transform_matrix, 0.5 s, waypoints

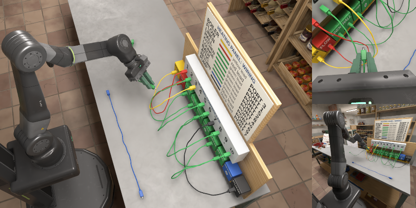R 593 41 201, 40 -47 -79, -76 -65 0, 13. Base. Camera 377 -622 1178, 18 49 -85, 94 -35 0
matrix: 0.510 -0.763 0.398 0.593 -0.603 -0.647 -0.467 0.041 0.614 -0.001 -0.790 0.201; gripper: 0.013
base: 0.000 0.000 0.000

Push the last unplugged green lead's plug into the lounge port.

matrix: 0.754 -0.288 0.590 0.588 -0.226 -0.958 -0.180 -0.132 0.617 0.002 -0.787 0.201; gripper: 0.000
